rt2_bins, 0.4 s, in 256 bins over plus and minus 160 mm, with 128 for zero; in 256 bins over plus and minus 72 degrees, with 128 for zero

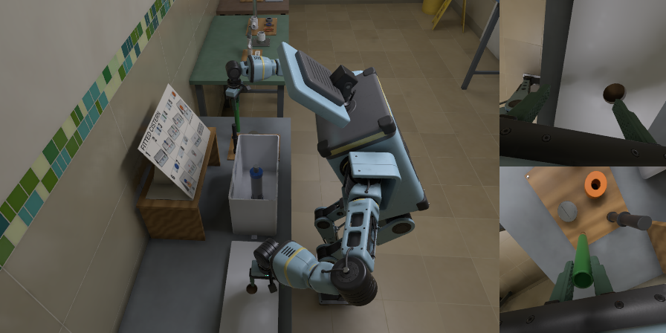R 567 -474 224, 0 0 -100, 33 95 0, 25. L 369 420 72, 1 -1 -100, 100 -1 1, 98. Base. Camera 338 1028 1264, 8 -71 -70, -100 -8 -4

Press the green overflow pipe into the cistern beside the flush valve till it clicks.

0 128 129 139 128 128 134 255 128 128 128 128 128 128 29 128 128 128
